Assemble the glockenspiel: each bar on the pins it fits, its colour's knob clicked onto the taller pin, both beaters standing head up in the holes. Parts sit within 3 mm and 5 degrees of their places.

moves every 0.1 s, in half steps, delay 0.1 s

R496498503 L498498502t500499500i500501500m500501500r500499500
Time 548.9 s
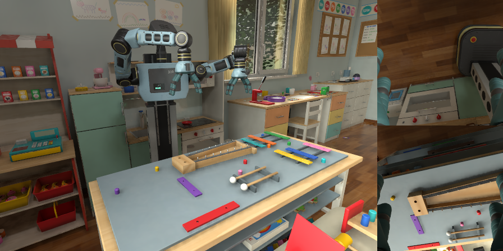C516 R496526486500600500595500532112t519434631i519566631m481566631r481434631e424467511 L572536546500600500405500468112t519566631i519434631m481434631r481566631e578492622

L496500503t500488500i500512500m500512500r500488500
L496504503
R498500500 L496506503t500489500i500511500m500511500r500489500
Lt500489500i500511500m500511500r500489500
L498502500t500489500i500511500m500511500r500489500
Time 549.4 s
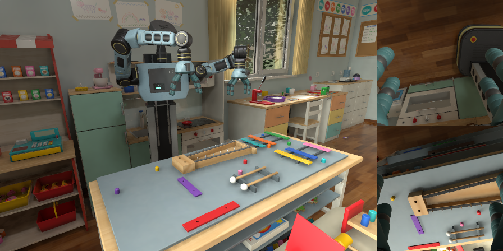C516 R496525486500600500595500532112t519434631i519566631m481566631r481434631e424467511 L572536546500600500405500468091t519553631i519446631m481446631r481554631e578492622

Lt500489500i500511500m500511500r500489500
Lt500489500i500511500m500511500r500489500
Lt500489500i500511500m500511500r500489500
Lt500489500i500511500m500511500r500489500
Lt500488500i500511500m500511500r500489500
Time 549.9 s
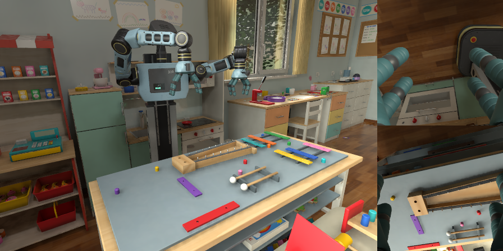C516 R496526486500600500595500532112t519434631i519566631m481566631r481434631e424467511 L572537546500600500405500468058t519536631i519462632m481462632r481538632e578492622

L496498503t500495500i500512500m500512500r500488500
L495496505t500494500i500505500m500505500r500495500
Li500506499m500506499r500494499
Lt500486496i500518494m500518494r500482494
Lt500497499i500505499m500505499r500495499
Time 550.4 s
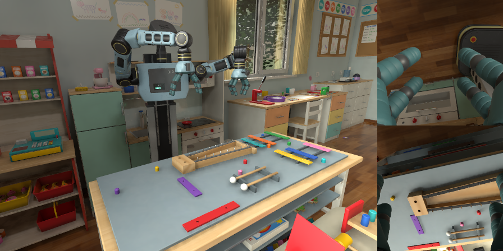C516 R496526486500600500595500532112t519434631i519566631m481566631r481434631e424467511 L571536546500600500405500468031t519523631i519476631m481476631r481524630e578491622

Lt500502500i500499500m500499500r500501500
Li500493502m500493502r500507502
B500500501
B503497507
B509493518
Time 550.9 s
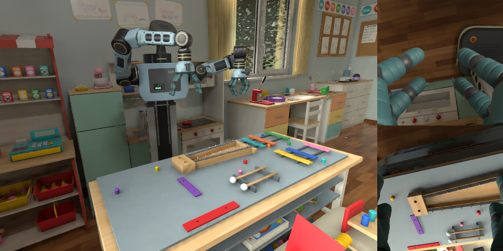C516 R497526486500600500595500532112t519434631i519566631m481566631r481434631e424467511 L571536547500600500405500468033t519525631i519476631m481476631r481524631e578491622

B516489530
B521485541
B526482551
B531479560
B535477567
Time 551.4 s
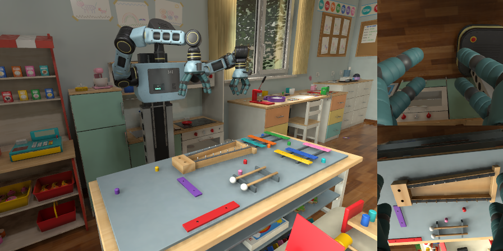C516 R511526480500600500588500548112t519434631i519566631m481566631r481434631e435467492 L574536552500600500412500452033t519525631i519475631m481475631r481525631e569492628

L498500500 B538475573
B539474576
B540474578
B540474577
R496498503 B539475575
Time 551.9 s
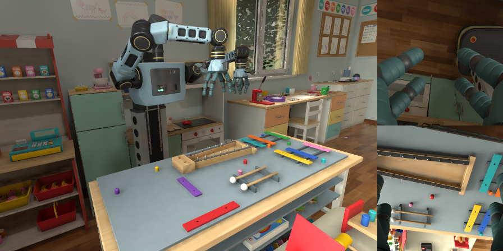C516 R537526476500600500571500571112t519434631i519566631m481566631r481434631e461467466 L578536563500600500429500429033t519525631i519475631m481475631r481525631e550491634

B537476570
B533478564
B529480557
B524483548
B519487537
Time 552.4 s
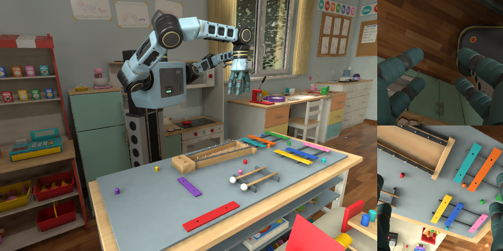C516 R557526478500600500554500584112t519434631i519566631m481566631r481434631e483467453 L578537571500600500446500416033t519525631i519475631m481475631r481525631e537491635

B513491526
B507495514
hold
hold
L496498501
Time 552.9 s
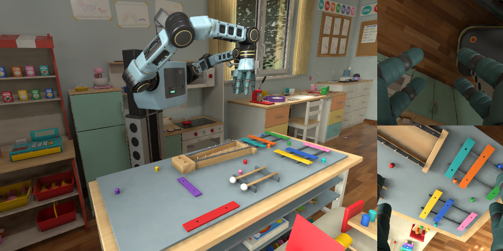C516 R563526479500600500548500588112t519434631i519566631m481566631r481434631e493467448 L578536574500600500452500412033t519525631i519475631m481475631r481525631e531491635

hold
hold
hold
hold
hold
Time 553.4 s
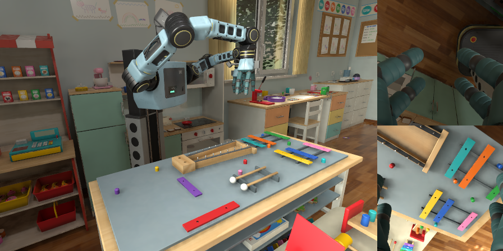C516 R563526479500600500548500587112t519434631i519566631m481566631r481434631e493467448 L578537574500600500452500412033t519525631i519475631m481475631r481525631e532492635

R496502499 L496502501
R498516498e502518502 L498514500e502518500
R498534498e502536502 L498532498e502536500
R498552500e502552502 L498552498e502552500
R498564500e504560499 L498566500e500556500
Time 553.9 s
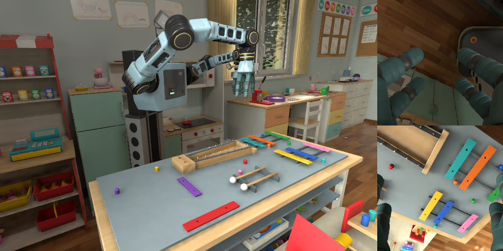C516 R563530479500600500548500588112t519434631i519566631m481566631r481434631e493471448 L578541574500600500452500413033t519525631i519475631m481475631r481525631e532496635

R498564498e504560499 L496566501e500556500
R496558499e502558500 L496556501e500556500
R496554499e502558502 L496552499e502558500
R496552499e502558502 L496550499e502558500
R498544500e501556504 L498544500e504560499
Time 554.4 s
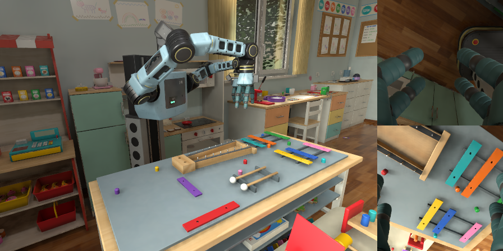C516 R563543479500600500548500588112t519434631i519566631m481566631r481434631e493483448 L578553574500600500452500413033t519525631i519475631m481475631r481525631e531507635

R498530500e501542504 L498530500e504546499
hold
R496504499
R496500499
hold
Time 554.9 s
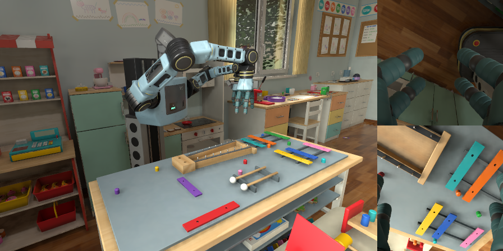C516 R563546479500600500548500588112t519434631i519566631m481566631r481434631e493488448 L578557574500600500452500412033t519525631i519475631m481475631r481525631e532512635

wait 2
L500500498498500500500
L508504497492498503500e508518501
L519514491483498507500e514536502
L533526480473498511500e530564497
L547540466464500516500e543582491
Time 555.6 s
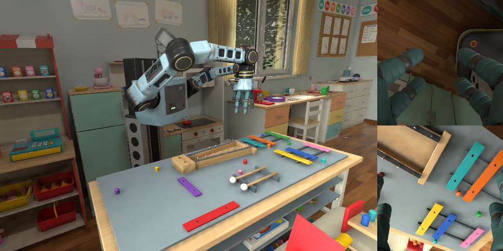C516 R563546479500600500548500588112t519434631i519566631m481566631r481434631e493488448 L579558574498600496452496412033t519525631i519475631m481475631r481525631e533515635

L560554445459504519500e560596474
L565566418457512521500e579604452
L568574385461520523500e595594423
L563574354469530519500e608574393
L557566330482538511500e613544366
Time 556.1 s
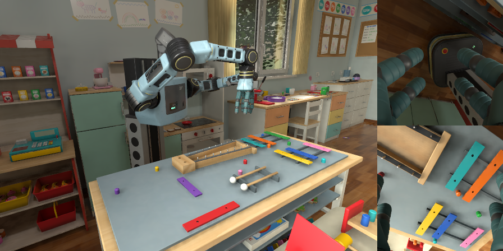C516 R563546479500600500548500588112t519434631i519566631m481566631r481434631e493488448 L591569562483594470452465420033t519525631i519475631m481475631r481525631e545533629

L551554319494542501500e608510346
L548534326508544488500e596476334
L549512342520544476500e577442331
Re503504504 L553488369529540467500e554422339
L560464399532534458500e529410357
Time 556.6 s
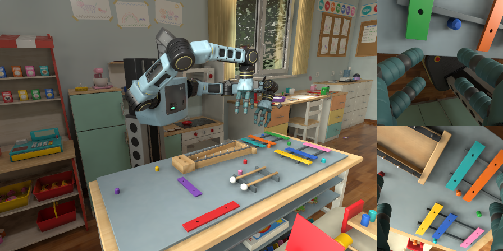C516 R563546479500600500548500588112t519434631i519566631m481566631r481434631e493488448 L602580527471592473432460438033t519525631i519475631m481475631r481525631e566536599

L563446427531526454500e512408376
L559438450527518457500e500420401
L548442470522512464500e493434424
L534456482516506473500e492456451
hold
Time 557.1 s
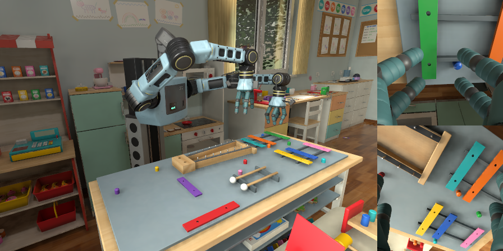C516 R563546479500600500548500588112t519434631i519566631m481566631r481434631e493487449 L614571513493600496415492447033t519525631i519475631m481475631r481525631e569519574

L506486497
L500494500
hold
hold
hold
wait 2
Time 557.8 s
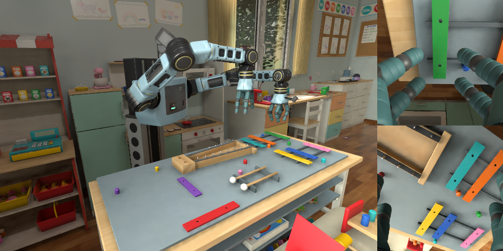C516 R563546479500600500548500588112t519434631i519566631m481566631r481434631e493488449 L616568512500600500415500448033t519525631i519475631m481475631r481525631e568516572

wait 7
Lt500506502i500494502m500494502r500506502
Lt500519504i500481504m500481504r500519504
Lt500532502i500467502m500467502r500533502
Lt500534498i500465498m500465498r500535498
Li500474497m500474497r500526497
Li500486497m500486497r500514497
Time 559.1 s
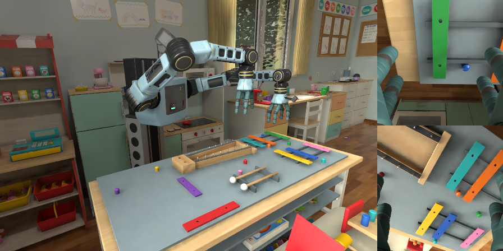C516 R563546479500600500548500588112t519434631i519566631m481566631r481434631e493488449 L616568512500600500415500448106t519562632i519440633m481440633r481560633e568516572

Lt500504499
hold
R498498498500498500500t500506500i500494500m500494500r500506500 L498500500t500495500i500505500m500505500r500495500
R498498500500490500500t500512500i500488500m500488500r500512500 L498508500t500488500i500511500m500511500r500489500
R498496500500480500500t500512500 L496520501500502500500i500511500m500511500r500489500
R500500502500462500500t500511500i500489500m500489500r500511500 L496534501t500489499i500510499m500510499r500490499
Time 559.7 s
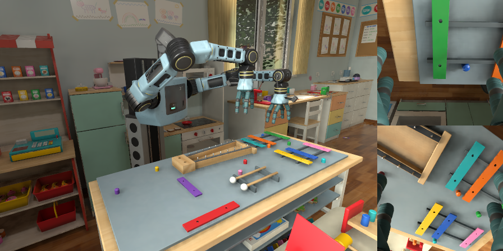C516 R563546479500600500547500588105t519440632i519561632m481561632r481439632e493488449 L617569512500600500415500448105t519560632i519439632m481439632r481561632e568516572

R503504504500446500500t500511500i500489500m500489500r500511500 L496546501t500489499i500510499m500510499r500490499
R507512507500430500500t500511495i500489498m500489498r500511498 L498550500t500489496i500510499m500510499r500490499
R512520508500420500500t500511490i500489493m500489493r500511493 L498544500t500487488i500511492m500511492r500488492
R514528510502414500500t500516482i500488486m500488486r500512486 L498530500t500483483i500513487m500513487r500487487
R516534510502410500500t500514485i500484483m500484483r500516483 Lt500486485i500517483m500517483r500484483
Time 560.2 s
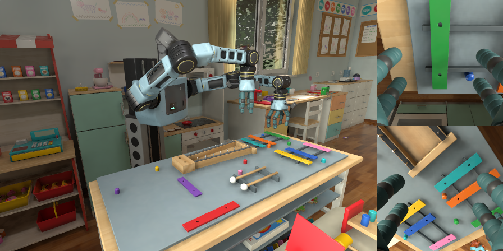C516 R565548480499600500511500599069t519458627i519544630m481544630r481456630e495491448 L617577512500600500414500449070t519542627i519455630m481455630r481545630e569520572

R516538510502410498500t500511488i500487485m500487485r500513485 Lt500490489i500514485m500514485r500487485
R516540512500408498500t500509493i500490489m500490489r500510489 Lt500491494i500510489m500510489r500490489
R516542512500408498500t500507496i500492493m500492493r500508493 Lt500493496i500508493m500508493r500491493
R516544512500408498500t500503499i500493497m500493497r500507497 Lt500497499i500507497m500507497r500492497
R518546511500410498500t500503500i500497499m500497499r500503499 Lt500498499i500503498m500503498r500497498
